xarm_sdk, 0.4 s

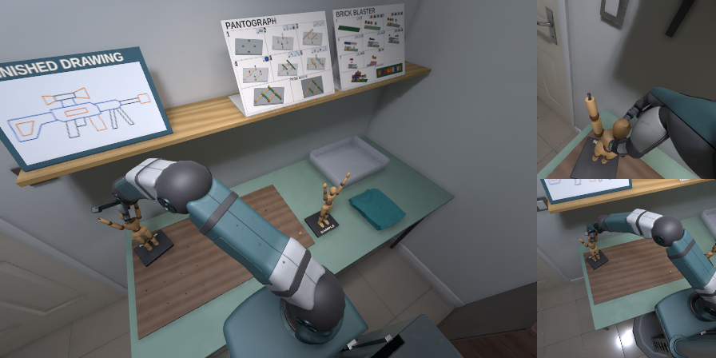R 642 424 288, -11 30 -95, 99 15 -7, 25, tips 16 18 125, 16 70 126, 6 44 63. Base. Head -28 47. Camera 11 136 947, 61 -32 -73, -46 -89 0
arm.set_servo_cartesian([641.9, 424.0, 287.9, -176.0, -18.4, 97.6])
arm.set_gripper_position(217)
arm.move_thumb(16.5, 17.9, 124.5)
arm.move_index(15.6, 70.5, 125.9)
arm.move_middle(6.2, 44.3, 63.3)
base.move(0.0, 0.0, 0.0)
head.move(-27.5, 46.8)

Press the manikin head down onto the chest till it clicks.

arm.set_servo_cartesian([642.1, 424.0, 288.3, -176.0, -18.5, 97.7])
arm.set_gripper_position(251)
arm.move_thumb(15.9, 16.0, 124.5)
arm.move_index(15.6, 76.5, 125.9)
arm.move_middle(6.2, 43.7, 73.9)
